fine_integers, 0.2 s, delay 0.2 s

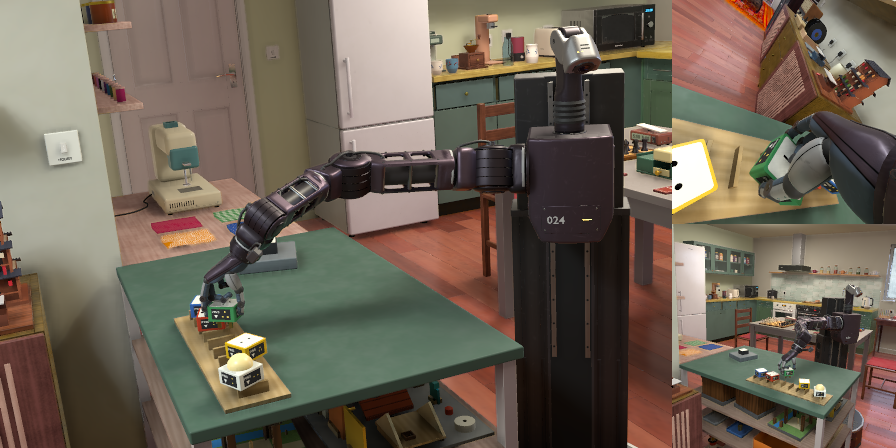R 444 -658 93, 0 0 -100, 12 -99 0, 31, tips 14 7 105, 18 73 106, 5 28 72, -11 70 102, -17 32 45. Base. Camera 1832 -26 667, -93 -26 -27, -25 97 -8
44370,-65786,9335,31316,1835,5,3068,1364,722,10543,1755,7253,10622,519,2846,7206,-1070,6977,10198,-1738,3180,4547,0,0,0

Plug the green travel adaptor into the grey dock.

37738,-64898,11514,30657,6768,52,1554,1357,1610,10543,1757,6849,10631,521,2844,7151,-994,6412,10125,-1701,3109,4618,-7,6,-1
